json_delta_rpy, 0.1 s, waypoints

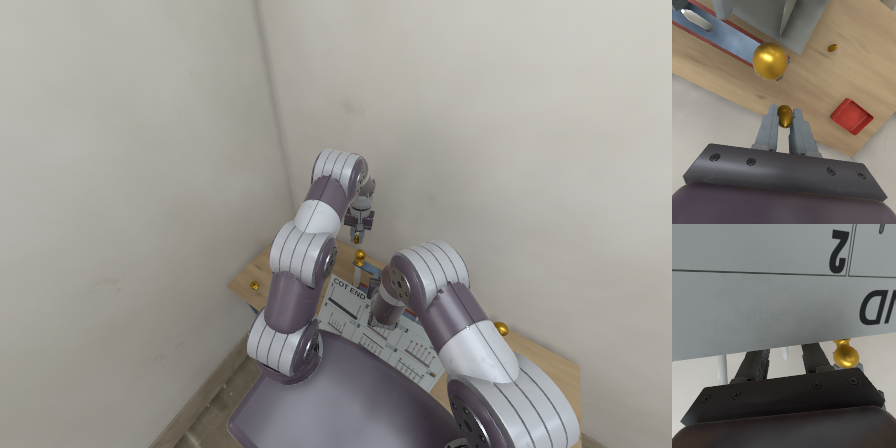R 413 115 255, 74 26 -62, -33 95 0, 44. L 488 264 290, -12 -5 -99, -30 96 -1, 19. Base. Camera 9 45 972, 55 36 -76, 55 -84 0

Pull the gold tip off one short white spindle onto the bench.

{"right": {"position": {"x": -25.1, "y": -9.1, "z": 36.1}, "rotation": {"roll": 4.5, "pitch": 8.6, "yaw": 5.4}}, "left": {"position": {"x": -14.1, "y": 51.6, "z": -89.2}, "rotation": {"roll": 0.3, "pitch": -0.2, "yaw": -0.4}, "grip": 0.00}, "base": {"forward": 0.8, "left": 0.4, "turn_left": 0.0}}
